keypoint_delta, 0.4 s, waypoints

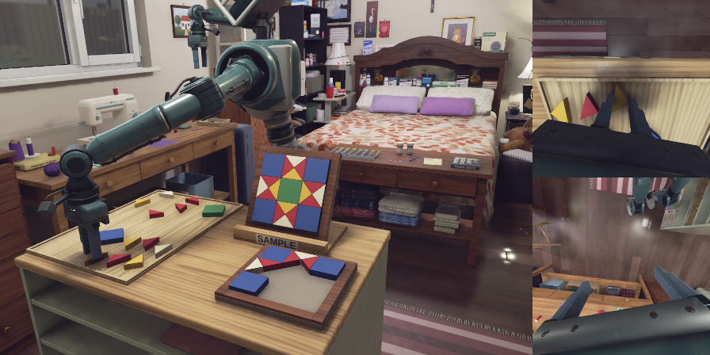R -284 81 1845, 0 100 0, -13 0 -99, 110. L -403 431 834, 0 100 0, -76 0 65, 27. Base. Camera 461, -1 31 95, 100 3 0

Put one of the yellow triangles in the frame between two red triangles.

R500500500 L524461496509500500493499500 B500500500
